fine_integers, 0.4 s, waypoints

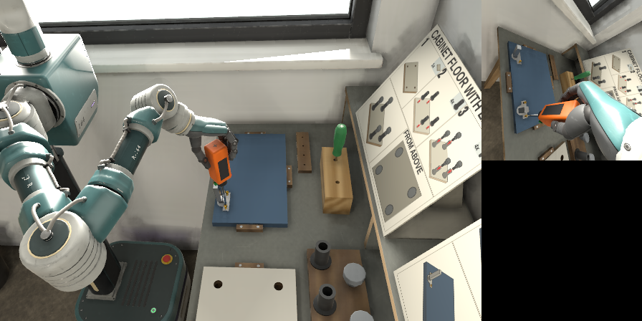R 446 -68 208, 19 -18 -97, 68 73 -1, 36, tips 16 21 124, 21 71 125, 4 71 125, -12 70 122, -28 68 110. Base. Camera 608 -721 851, -11 70 -70, 99 10 -6
44593,-6843,20767,10622,26933,-1479,3561,1606,2059,12428,2059,7135,12519,424,7105,12488,-1231,7016,12187,-2802,6798,10954,0,0,0

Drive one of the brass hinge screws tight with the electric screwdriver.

44574,-6861,20239,10620,26921,-1473,2081,1589,5967,10929,2035,4803,11814,475,5970,12130,-1170,6323,12011,-2793,6784,10952,4,-2,0
